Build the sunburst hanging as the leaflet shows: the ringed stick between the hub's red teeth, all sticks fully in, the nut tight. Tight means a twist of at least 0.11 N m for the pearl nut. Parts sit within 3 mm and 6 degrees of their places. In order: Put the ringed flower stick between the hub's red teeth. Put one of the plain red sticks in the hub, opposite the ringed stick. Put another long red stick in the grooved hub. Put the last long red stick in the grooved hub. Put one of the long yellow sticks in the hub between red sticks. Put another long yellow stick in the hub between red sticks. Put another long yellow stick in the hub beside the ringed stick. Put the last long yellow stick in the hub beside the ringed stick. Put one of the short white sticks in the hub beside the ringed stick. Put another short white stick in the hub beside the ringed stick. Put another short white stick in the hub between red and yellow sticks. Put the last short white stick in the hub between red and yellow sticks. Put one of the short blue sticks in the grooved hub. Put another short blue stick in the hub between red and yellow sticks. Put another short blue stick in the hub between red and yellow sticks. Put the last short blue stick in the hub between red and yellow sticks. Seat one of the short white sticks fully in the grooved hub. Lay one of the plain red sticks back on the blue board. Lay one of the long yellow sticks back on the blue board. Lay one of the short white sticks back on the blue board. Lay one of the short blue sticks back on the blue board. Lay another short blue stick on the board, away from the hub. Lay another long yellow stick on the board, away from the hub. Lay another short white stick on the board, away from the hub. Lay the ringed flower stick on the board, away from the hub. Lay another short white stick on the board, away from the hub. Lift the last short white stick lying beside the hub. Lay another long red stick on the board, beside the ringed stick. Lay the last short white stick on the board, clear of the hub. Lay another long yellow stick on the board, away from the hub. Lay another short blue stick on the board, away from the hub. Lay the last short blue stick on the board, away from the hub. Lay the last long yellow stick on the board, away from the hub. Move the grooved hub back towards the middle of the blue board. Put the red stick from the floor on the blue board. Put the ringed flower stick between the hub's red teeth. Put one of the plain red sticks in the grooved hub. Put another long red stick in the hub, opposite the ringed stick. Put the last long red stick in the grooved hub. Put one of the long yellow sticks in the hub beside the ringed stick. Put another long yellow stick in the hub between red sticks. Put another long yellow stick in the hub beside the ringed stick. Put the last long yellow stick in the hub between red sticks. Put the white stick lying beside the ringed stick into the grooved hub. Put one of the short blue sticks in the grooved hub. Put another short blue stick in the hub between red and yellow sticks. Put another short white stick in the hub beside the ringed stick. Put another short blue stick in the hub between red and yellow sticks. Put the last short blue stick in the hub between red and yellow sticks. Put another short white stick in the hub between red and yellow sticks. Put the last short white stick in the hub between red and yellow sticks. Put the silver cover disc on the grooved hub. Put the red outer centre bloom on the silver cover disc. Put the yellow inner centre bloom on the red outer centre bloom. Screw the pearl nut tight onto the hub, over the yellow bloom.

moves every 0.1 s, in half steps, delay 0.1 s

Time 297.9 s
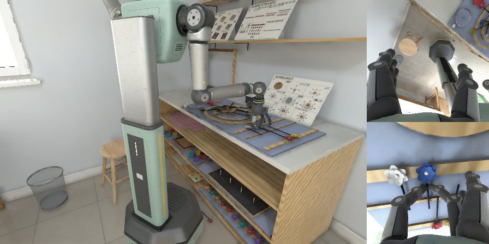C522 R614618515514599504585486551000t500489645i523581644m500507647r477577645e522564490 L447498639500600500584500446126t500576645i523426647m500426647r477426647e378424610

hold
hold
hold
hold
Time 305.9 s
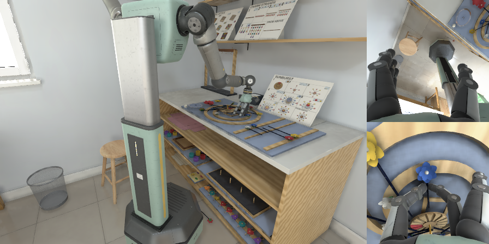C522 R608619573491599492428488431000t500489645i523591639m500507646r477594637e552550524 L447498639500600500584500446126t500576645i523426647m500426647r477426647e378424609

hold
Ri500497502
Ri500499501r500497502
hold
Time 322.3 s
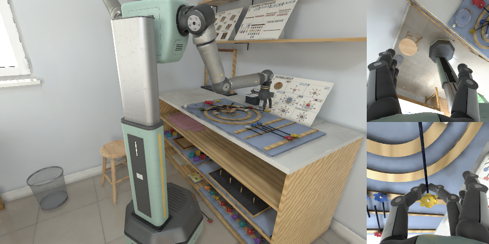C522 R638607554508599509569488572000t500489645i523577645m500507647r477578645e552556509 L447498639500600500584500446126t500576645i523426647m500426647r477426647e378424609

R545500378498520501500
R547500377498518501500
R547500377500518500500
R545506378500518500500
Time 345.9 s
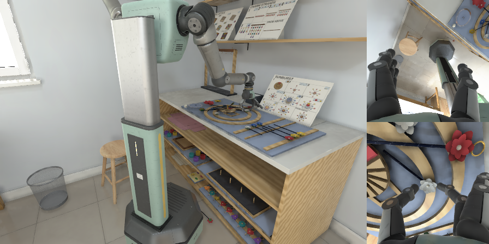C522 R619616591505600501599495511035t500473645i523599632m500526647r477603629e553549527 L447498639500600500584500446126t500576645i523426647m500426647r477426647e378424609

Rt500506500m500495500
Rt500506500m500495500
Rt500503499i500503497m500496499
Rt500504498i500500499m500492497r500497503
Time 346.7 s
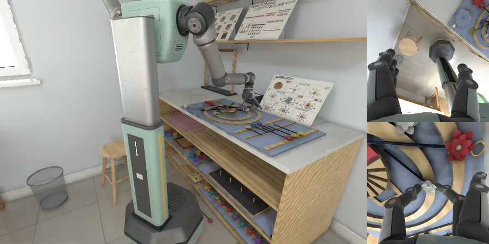C522 R619616591505600501599495511025t500477645i523594637m500521646r477596634e553549527 L446498639500600500584500446126t500576645i523426647m500426647r477426647e378424609

Rt500504499m500495499r500493504
Rt500505499m500494498r500495503
Rm500493498r500497502
Rr500498501
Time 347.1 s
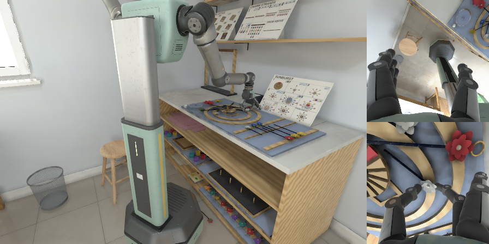C522 R619616591505600501599495511025t500478645i523595636m500521647r477590638e553549527 L446498639500600500584500446126t500576645i523426647m500426647r477426647e378424609

Ri500499500r500497502
hold
hold
Ri500496503
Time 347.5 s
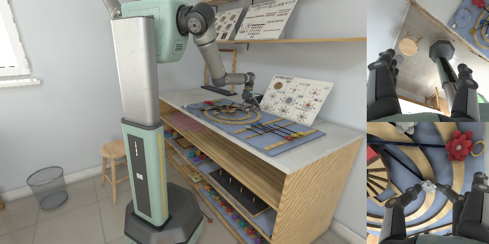C522 R619616591505600501599495511025t500478645i523593637m500521647r477587640e553549527 L446498639500600500584500446126t500576645i523426647m500426647r477426647e378424609

Ri500494504
hold
Ri500497501
Ri500498501
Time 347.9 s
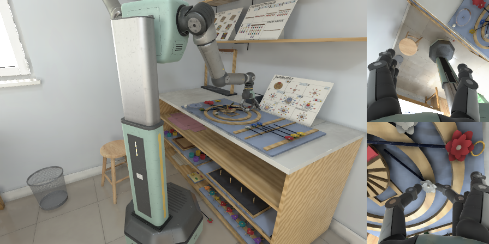C522 R619616591505600501599495511025t500478645i523588640m500521647r477587640e553549527 L446498639500600500584500446126t500576645i523426647m500426647r477426647e378424609

hold
hold
hold
hold
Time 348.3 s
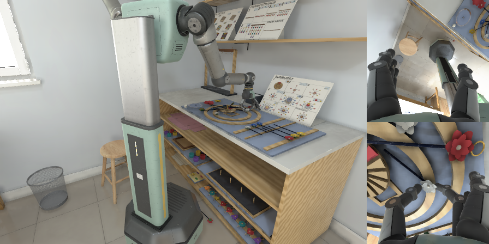C522 R619616591505600501599495511025t500478645i523587641m500521647r477587640e553549527 L446498639500600500584500446126t500576645i523426647m500426647r477426647e378424609

hold
Rt500502499m500497499
Rt500499500m500500501
Rm500501500
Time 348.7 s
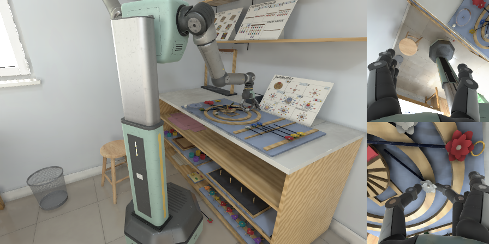C522 R619616591505600501599495511026t500477645i523587641m500521647r477587640e553549527 L446498639500600500584500446126t500576645i523426647m500426647r477426647e378424609

Rt500499500
Rt500499500m500501499
Rt500498500m500502500
Rt500494500i500502499m500506500r500502499
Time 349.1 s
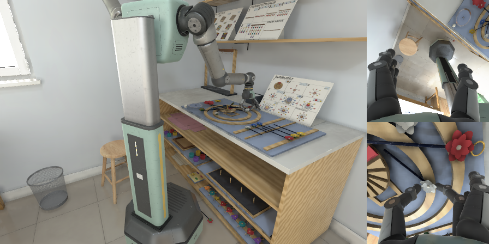C522 R619616591505600501599495511028t500476645i523587641m500523647r477587640e553549527 L446498639500600500584500446126t500576645i523426647m500426647r477426647e378424609

Rt500489500i500509494m500508500r500508495
Rt500491500i500512492r500511493
Rt500495500i500512491r500511492
Ri500508494r500508494
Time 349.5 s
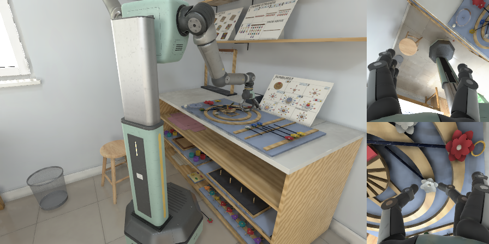C522 R619616591505600501599495511044t500468645i523596635m500530647r477596635e553549527 L447498639500600500584500446126t500576645i523426647m500426647r477426647e378424609

Ri500505496r500504496
Rr500504496
Ri500501499
Rr500502498
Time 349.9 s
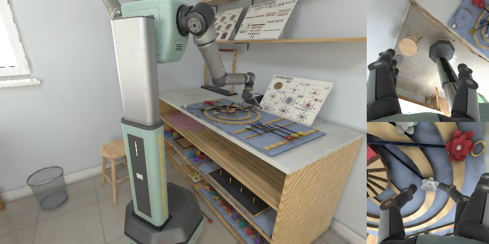C522 R619616591505600501599495511046t500467645i523602630m500531647r477599633e553549527 L447498639500600500584500446126t500576645i523426647m500426647r477426647e378424609

hold
Ri500502498
Rr500502498
hold
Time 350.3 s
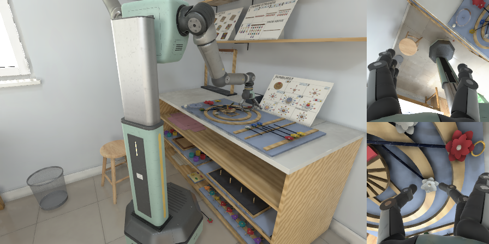C522 R619616591505600501599495511046t500467645i523601631m500531647r477598634e553549527 L447498639500600500584500446126t500576645i523426647m500426647r477426647e378424609

hold
Rr500503498
hold
Rr500504497
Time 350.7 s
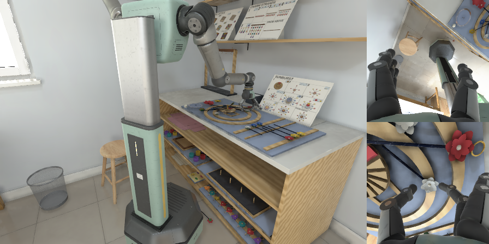C522 R619616591505600501599495511046t500467645i523601631m500531647r477597634e553549527 L447498639500600500584500446126t500576645i523426647m500426647r477426647e378424609

Rr500505496
hold
hold
hold
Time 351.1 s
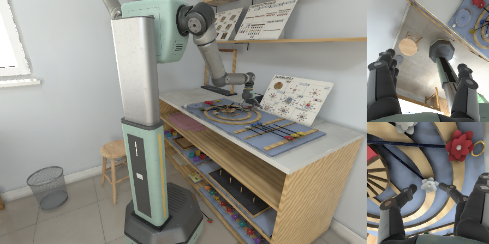C522 R619616591505600501599495511046t500467645i523601631m500531647r477602630e553549527 L447498639500600500584500446126t500576645i523426647m500426647r477426647e378424609

hold
hold
hold
hold
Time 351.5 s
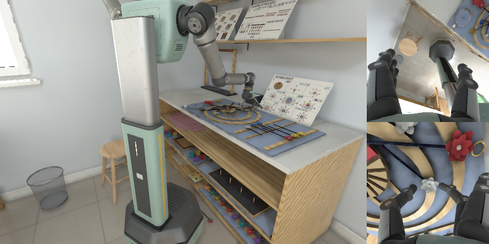C522 R619616591505600501599495511046t500467645i523601631m500531647r477603629e553549527 L447498639500600500584500446126t500576645i523426647m500426647r477426647e378424609

hold
hold
hold
hold
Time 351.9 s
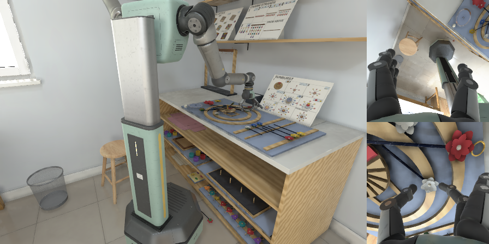C522 R619616591505600501599495511046t500467645i523601631m500531647r477603629e553549527 L447498639500600500584500446126t500576645i523426647m500426647r477426647e378424609

hold
R502500499501502493500
R504502503501502488500
hold
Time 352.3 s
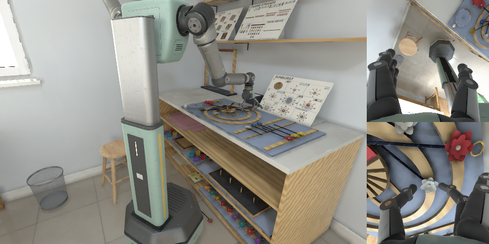C522 R620616591508600501599492511046t500467645i523601631m500531647r477603629e552550525 L447498639500600500584500446126t500576645i523426647m500426647r477426647e378424609

R500500500501502497500
hold
hold
hold
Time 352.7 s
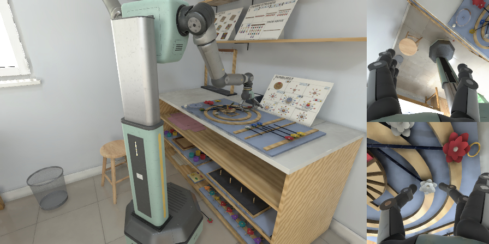C522 R620617591510599501599490510046t500467645i523601631m500531647r477603629e552550525 L447498639500600500584500446126t500576645i523426647m500426647r477426647e378424609

hold
Rt500502500i500502498m500498500
Rt500505500m500495500
hold
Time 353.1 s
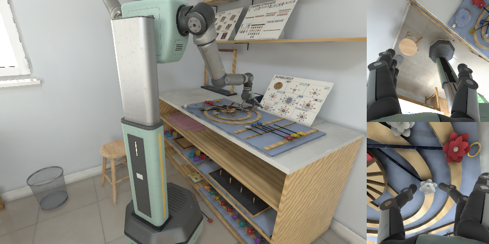C522 R620617591510599501599490510045t500468645i523601631m500530647r477603629e552550525 L447498639500600500584500446126t500576645i523426647m500426647r477426647e378424609

Rt500505500m500495500
Rt500505500m500495500
Rt500505500m500495500
Rt500501500m500498500
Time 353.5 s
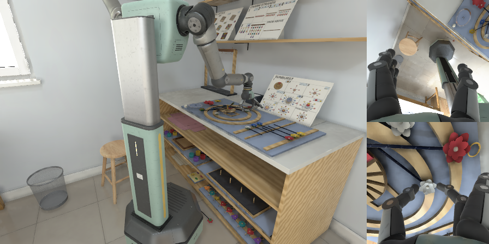C522 R620617591510599501599490510034t500473645i523600631m500525647r477603629e552550525 L447498639500600500584500446126t500576645i523426647m500426647r477426647e378424609

Rt500504499i500500499m500493498r500498502
Ri500498502r500495504
Rt500506499i500496503m500491498r500494505
Ri500497502m500492498r500494505
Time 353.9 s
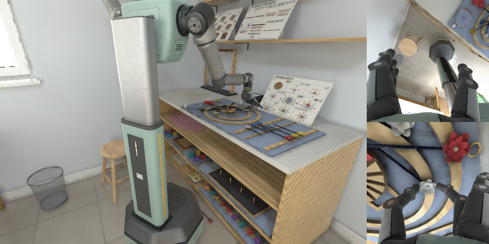C522 R620617591510599501599490510033t500473645i523598634m500524647r477600632e552550525 L447498639500600500584500446126t500576645i523426647m500426647r477426647e378424609

Ri500497502r500494505
Ri500495503r500494505
Ri500494504r500497502
hold
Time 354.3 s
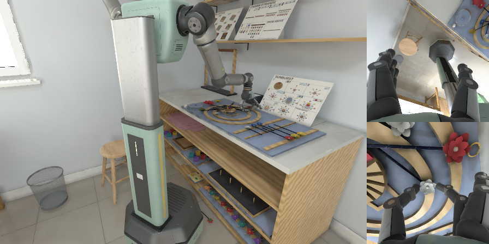C522 R620617591510599501599490510032t500474645i523593637m500524647r477593637e552550525 L447498639500600500584500446126t500576645i523426647m500426647r477426647e378424609

Ri500495503r500501499
hold
hold
hold
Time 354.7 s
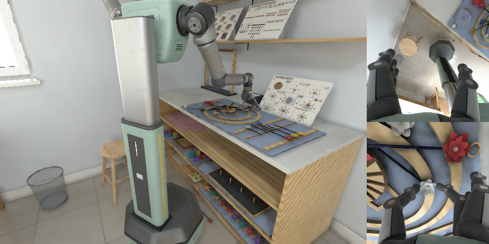C522 R620617591510599501599490510032t500474645i523588640m500524647r477590639e552550525 L447498639500600500584500446126t500576645i523426647m500426647r477426647e378424609

hold
hold
hold
hold
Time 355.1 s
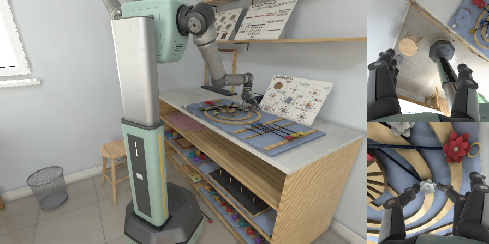C522 R620617591510599501599490510032t500474645i523587640m500524647r477590639e552550525 L447498639500600500584500446126t500576645i523426647m500426647r477426647e378424609

hold
hold
hold
hold
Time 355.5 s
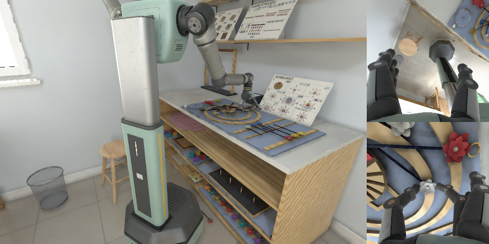C522 R620617591510599501599490510032t500474645i523587640m500524647r477590639e552550525 L447498639500600500584500446126t500576645i523426647m500426647r477426647e378424609

hold
hold
R501492497
R501486497
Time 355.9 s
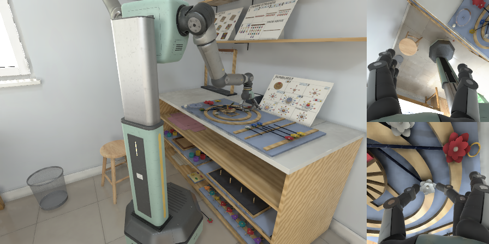C522 R620616591510599501599490510032t500474645i523587640m500524647r477590639e552550525 L447498639500600500584500446126t500576645i523426647m500426647r477426647e378424609

R501478497
R498472496
R500472496500502500500
R501472493500508500500
